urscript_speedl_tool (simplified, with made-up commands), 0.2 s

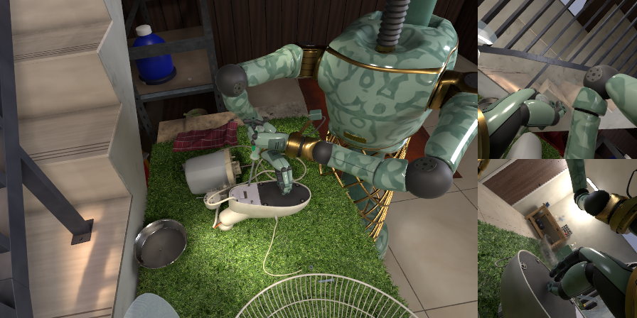R 64 640 509, 6 86 -50, 41 -48 -78, 6, tips 12 31 103, 18 50 105, 4 50 105. L -19 447 577, -52 -5 86, 85 8 52, 0, tips 30 -57 88, 15 -31 53, 5 -31 50. Camera 740, -7 71 71, 100 10 0

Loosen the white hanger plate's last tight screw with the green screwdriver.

right: speedl(in_tool([0.000, 0.000, 0.000, 0.00, 0.00, 0.00]), a=5)
right: rq_move(174)
right: set_thumb([0.000, 0.000, 0.000])
right: set_index([0.000, 0.000, 0.000])
right: set_middle([0.000, 0.000, 0.000])
left: speedl(in_tool([0.000, -0.030, 0.002, 0.50, 0.04, -0.03]), a=5)
left: rq_move(255)
left: set_thumb([0.000, 0.000, 0.000])
left: set_index([0.000, 0.000, 0.000])
left: set_middle([0.000, 0.000, 0.000])
